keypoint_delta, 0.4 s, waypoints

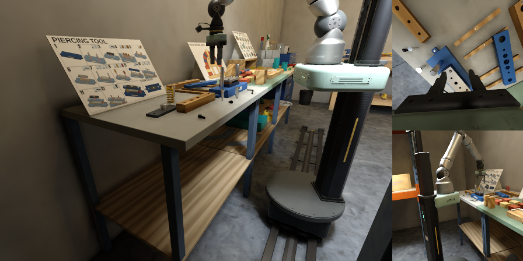R 95 47 998, 0 100 0, -44 0 90, 53. Base. Camera 1020, -1 38 93, 100 3 0

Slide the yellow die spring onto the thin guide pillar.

R379520399497500500500500501
